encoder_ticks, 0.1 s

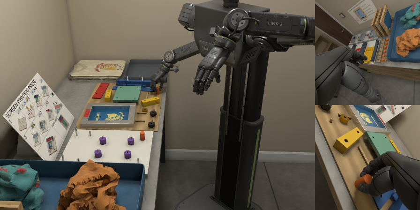R joints -61 4 48 101 85 -39 -62, 46 -483 42, 0 0 -100, 97 -26 0, 14, tips 12 24 105, 21 48 106, 5 52 105, -8 34 52, -17 33 46. L joints 139 66 -121 115 86 -69 48, 500 285 492, 0 0 -100, -100 0 0, 81, tips 13 10 103, 18 -89 104, 3 -90 105, -11 -90 102, -24 -88 86. Torso joints 920. Base. Camera 1245 927 962, -57 -67 -48, -76 65 -2
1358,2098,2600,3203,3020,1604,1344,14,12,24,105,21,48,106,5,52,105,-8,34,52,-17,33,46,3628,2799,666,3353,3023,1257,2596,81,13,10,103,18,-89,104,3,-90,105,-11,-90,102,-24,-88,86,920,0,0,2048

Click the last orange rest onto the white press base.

1313,2101,2617,3299,2974,1592,1453,0,15,43,99,18,38,102,5,44,101,-8,34,50,-17,33,45,3628,2800,666,3353,3023,1258,2596,81,13,10,103,18,-89,104,3,-90,105,-11,-90,102,-24,-88,86,920,0,0,2048
